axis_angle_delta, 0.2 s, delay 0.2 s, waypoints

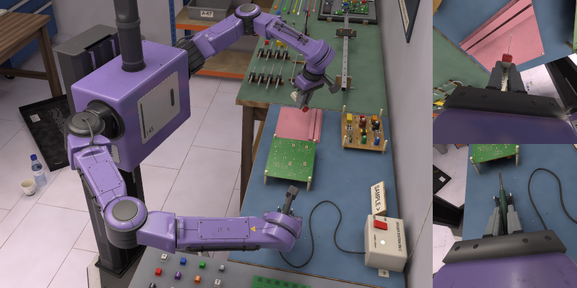R 564 -83 844, -21 76 -62, 96 27 0, 16. L 424 408 896, -22 11 -97, -44 -90 0, 17. Base. Camera 835 -920 1748, -39 70 -60, 87 49 -1

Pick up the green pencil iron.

right position: 0.0 0.1 0.8; rotation: -0.28 -0.43 -0.86 0.2; gripper: 0.0
left position: 0.0 0.0 0.0; gripper: 0.0
